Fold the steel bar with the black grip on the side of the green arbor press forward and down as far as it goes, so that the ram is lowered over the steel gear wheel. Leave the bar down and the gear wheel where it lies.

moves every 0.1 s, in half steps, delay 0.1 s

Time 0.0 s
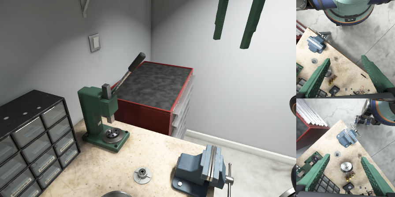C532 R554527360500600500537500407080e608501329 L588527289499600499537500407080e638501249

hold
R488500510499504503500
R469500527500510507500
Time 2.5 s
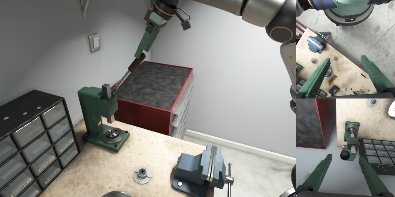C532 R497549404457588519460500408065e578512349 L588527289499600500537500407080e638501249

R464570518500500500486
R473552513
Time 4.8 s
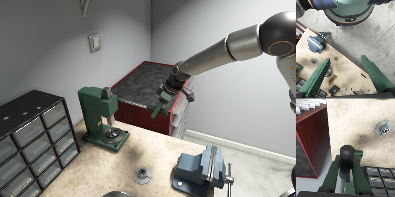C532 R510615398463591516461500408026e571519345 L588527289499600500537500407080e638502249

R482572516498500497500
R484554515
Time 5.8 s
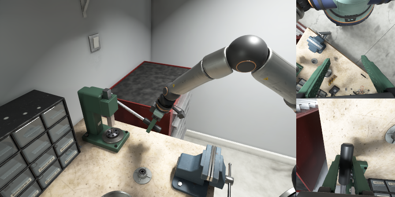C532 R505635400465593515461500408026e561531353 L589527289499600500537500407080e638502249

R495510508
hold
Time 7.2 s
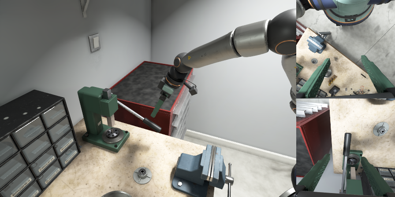C532 R513606398466593515460500408079e574517341 L588527289499600500537500407080e638502249

R500500500
hold
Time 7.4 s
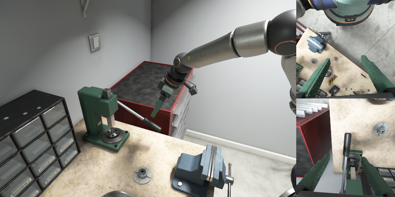C532 R513606398466593515461500408079e574517341 L588527289499600499537500407080e638502249

hold
hold
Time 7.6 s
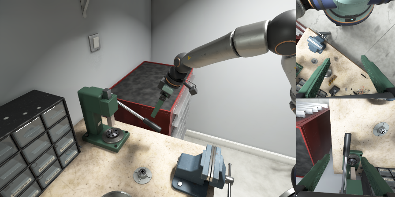C532 R513606398466593515461500408079e574517341 L588527289499600499537500407080e638502249

hold
hold
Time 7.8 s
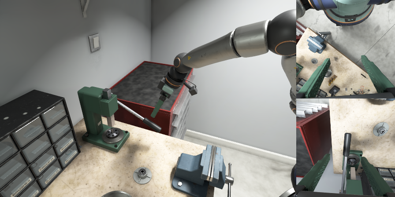C532 R513606398466593515461500408079e574517341 L588527289499600499537500407080e638502249

hold
hold
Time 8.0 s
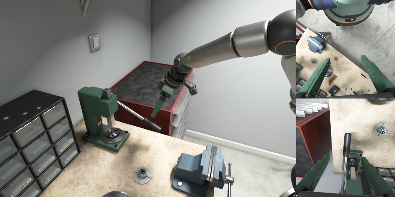C532 R513606398466593515461500408079e574517341 L588527289499600499537500407080e638502249

hold
hold
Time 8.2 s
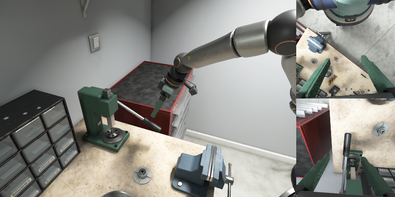C532 R513606398466593515461500408079e574517341 L588527289499600499537500407080e638502249

done
